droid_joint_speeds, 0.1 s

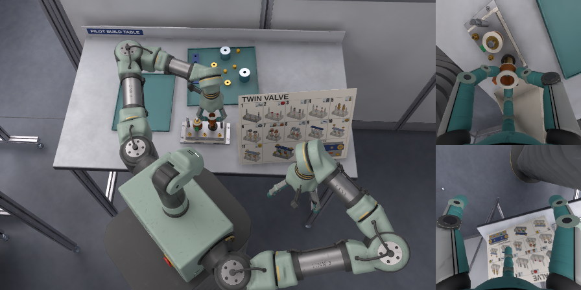R joints 105 37 -77 127 -111 124 139, 355 -141 289, 0 0 -100, 0 100 0, 142, tips 0 -82 147, 71 41 147, -71 41 147. L joints 92 65 -96 126 -124 105 75, 385 308 131, -1 0 -100, 68 73 -1, 33, tips 0 23 146, 22 -13 146, -21 -12 146. Torso joints 438. Base. Camera -85 -329 1436, 28 36 -89, 77 -64 -2

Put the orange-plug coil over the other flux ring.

[0.00, 0.00, 0.00, 0.00, 0.00, 0.00, 0.00, 0.00, 0.000, 0.000, 0.000, 0.000, 0.000, 0.000, 0.000, 0.000, 0.000, -0.08, -0.01, -0.01, 0.02, -0.05, -0.06, 0.07, 0.87, 0.000, 0.000, 0.000, 0.000, 0.000, 0.000, 0.000, 0.000, 0.000, 0.000, 0.000, 0.000, 0.00]
